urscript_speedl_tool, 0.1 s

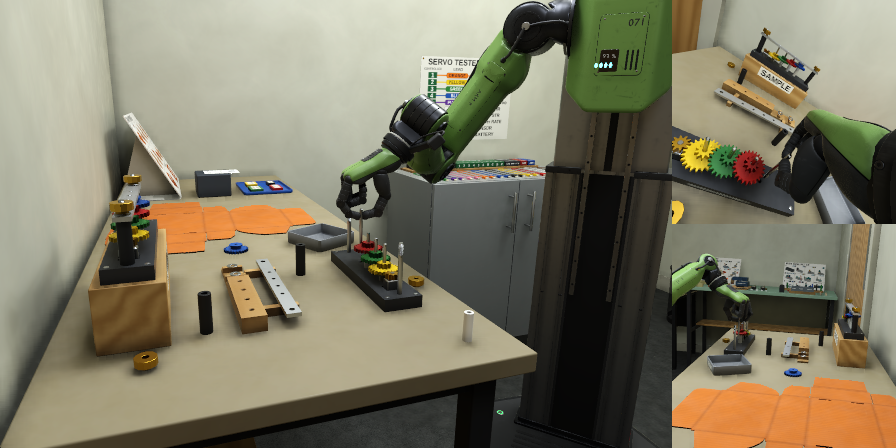R 44 215 874, -9 100 -3, -98 -9 -17, 0, tips 17 37 105, 19 53 108, 7 45 62, -10 43 55. Base. Camera 312, 0 24 97, 100 0 0

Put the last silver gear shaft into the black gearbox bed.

speedl(in_tool([-0.004, -0.011, 0.067, -0.02, 0.01, -0.11]), a=5)
rq_move(255)
set_thumb([0.000, 0.000, 0.000])
set_index([0.000, 0.000, 0.000])
set_middle([0.000, 0.000, 0.000])
set_ring([0.000, 0.000, 0.000])
set_base([0.000, 0.000, 0.00])
